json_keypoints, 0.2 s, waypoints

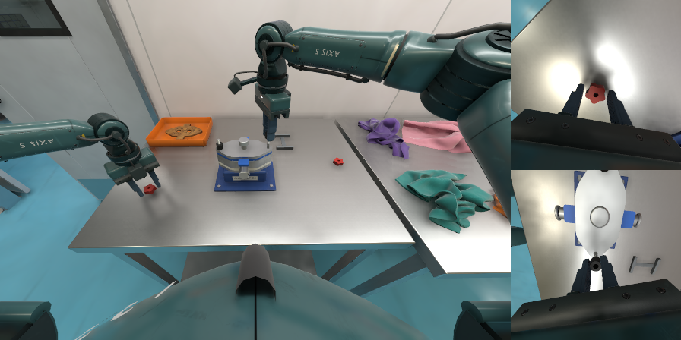R 522 -37 172, 0 0 -100, 95 33 0, 18. L 451 335 20, 0 0 -100, 69 -73 0, 42. Base. Head 0 45. Camera 111 1 436, 71 0 -70, 0 -100 0
{"right": {"points": [521.3, -36.7, 291.5, 503.8, -43.3, 171.5, 539.9, -30.8, 171.6]}, "left": {"points": [451.8, 335.1, 140.3, 472.5, 313.0, 20.2, 430.1, 357.8, 20.4]}, "base": [0.0, 0.0, 0.000], "head": [0.001, 0.780]}

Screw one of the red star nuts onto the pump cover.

{"right": {"points": [521.5, -37.1, 285.2, 512.5, -40.6, 165.1, 531.6, -34.0, 165.2]}, "left": {"points": [451.7, 334.2, 134.6, 472.6, 312.2, 14.5, 430.3, 356.9, 14.7]}, "base": [0.0, -0.1, 0.000]}
